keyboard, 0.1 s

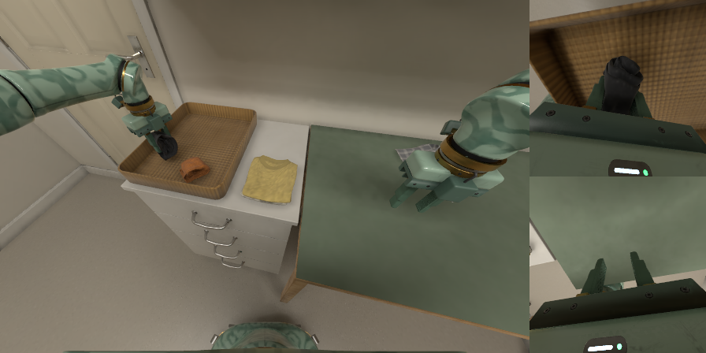R 302 319 193, 0 100 -1, 98 0 -21, 42. L -333 380 453, 2 100 -1, 55 0 83, 35. Base. Head 0 50. Camera 1253, 0 77 64, 100 0 0

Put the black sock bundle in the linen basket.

L> a1 f7 w1 x1
